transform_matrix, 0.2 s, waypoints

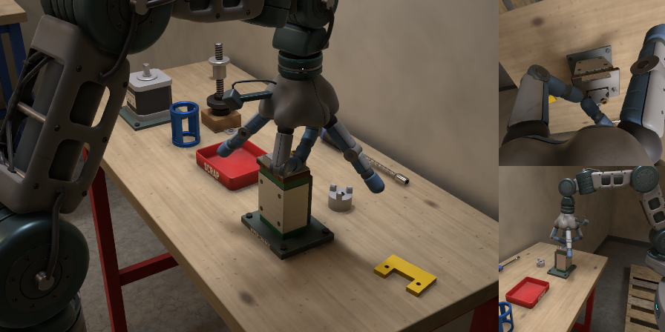R 600 -2 940, 0 0 -100, 84 55 0, 2, tips 0 -11 127, 121 0 141, 0 11 127, -119 0 142. Camera 147 -634 1396, 44 75 -50, 86 -51 -1
matrix: -0.548 0.837 0.004 0.600 0.837 0.548 -0.002 -0.002 -0.004 0.002 -1.000 0.940; gripper: 0.002; thumb: 0.000 -0.011 0.127; index: 0.121 0.000 0.141; middle: 0.000 0.011 0.127; ring: -0.119 0.000 0.142

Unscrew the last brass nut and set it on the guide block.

matrix: -0.887 0.461 0.005 0.600 0.461 0.887 0.000 -0.002 -0.004 0.003 -1.000 0.939; gripper: 0.000; thumb: 0.000 -0.008 0.126; index: 0.117 0.000 0.144; middle: 0.000 0.007 0.124; ring: -0.115 0.000 0.146
